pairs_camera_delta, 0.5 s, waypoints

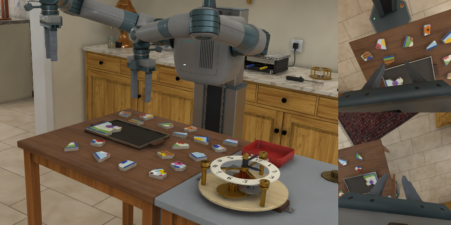R -467 -222 1780, -3 96 29, -51 -27 82, 53. L -116 -63 1856, -2 96 29, 69 22 -69, 72. Base. Camera 607, 4 -96 -29

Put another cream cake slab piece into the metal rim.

R: position x=+0 y=+0 z=+0 rotation rx=+0.1 ry=-0.1 rz=+0.3 | L: position x=-27 y=+66 z=+42 rotation rx=+0.0 ry=+0.7 rz=+1.3 | base forward=+0 left=+0 turn_left=+0.0
